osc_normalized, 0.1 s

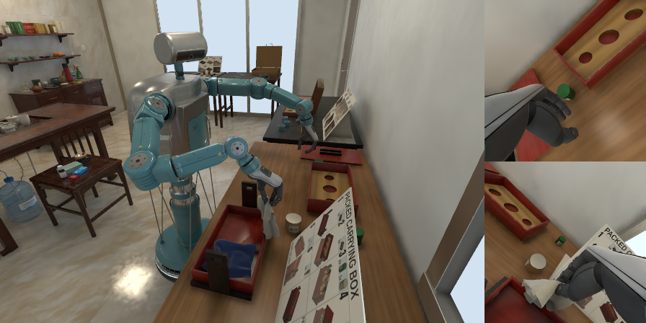R 557 -368 158, 1 0 -100, 100 0 1, 0, tips 13 35 125, 20 49 125, 4 50 125. L 638 197 97, -41 -2 -91, -91 -4 41, 26, tips 15 -26 124, 21 -68 125, 4 -68 125. Base. Camera 661 -1033 664, -25 85 -47, 96 27 -3

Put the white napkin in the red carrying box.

[-0.069, 0.000, -0.045, 0.003, -0.012, -0.001, 1.00, 0.000, 0.000, 0.000, 0.000, 0.000, 0.000, 0.000, 0.000, 0.000, 0.000, 0.000, 0.000, 0.000, 0.000, 0.000, 0.45, 0.000, 0.000, 0.000, 0.000, 0.000, 0.000, 0.000, 0.000, 0.000, 0.000, 0.000, 0.000]
